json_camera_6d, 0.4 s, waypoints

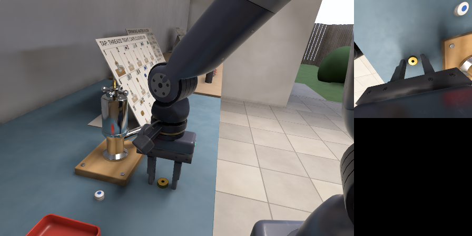R -30 137 469, -10 90 42, -98 -17 13, 41. Camera 1194, 11 -90 -42
{"arm": {"position": [-0.030, 0.137, 0.469], "rotation": [-0.185, 0.395, -0.900, -0.977, -0.172, 0.126], "gripper": 0.041}}

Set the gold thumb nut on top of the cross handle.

{"arm": {"position": [-0.031, 0.138, 0.469], "rotation": [-0.185, 0.390, -0.902, -0.978, -0.166, 0.128], "gripper": 0.003}}
